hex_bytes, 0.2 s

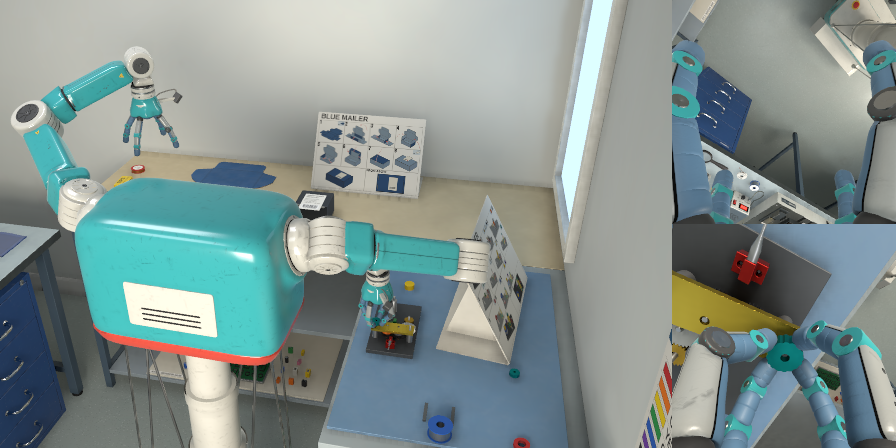R 104 1098 1420, 0 100 -1, -86 0 52, 20, tips 0 -16 122, 17 0 122, 0 17 123, -16 0 123. L -497 689 1666, 0 100 0, 97 0 -24, 126, tips 0 73 123, 73 0 123, 0 -73 123, -73 0 123. Base. Camera 1175, 0 49 87, 100 0 0

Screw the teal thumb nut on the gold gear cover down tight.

800800800800800800F2180079883489180084780089A84F76880084F800800800800800800000800800800800800800800800800800800800800800800
